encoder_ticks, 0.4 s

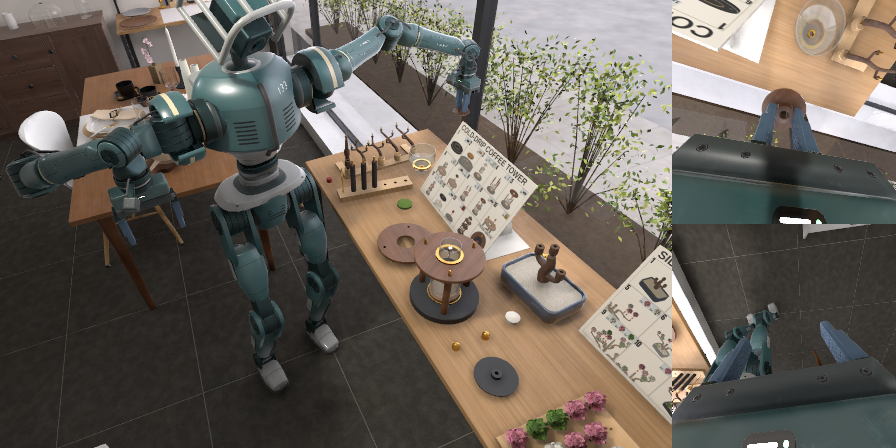R joints 99 95 -73 133 -72 109 48, 268 -369 431, 1 0 -100, -12 -99 0, 97. L joints 58 108 -92 53 -61 71 -159, 112 788 270, 0 0 -100, -99 16 0, 23. Torso joints 493. Base. Camera 1112 -432 1053, -64 40 -66, 58 81 -7
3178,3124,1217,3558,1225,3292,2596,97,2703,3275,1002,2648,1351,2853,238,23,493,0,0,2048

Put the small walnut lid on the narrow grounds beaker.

3178,3124,1216,3556,1225,3292,2594,97,2702,3276,1005,2650,1349,2854,240,13,493,16,-25,2083
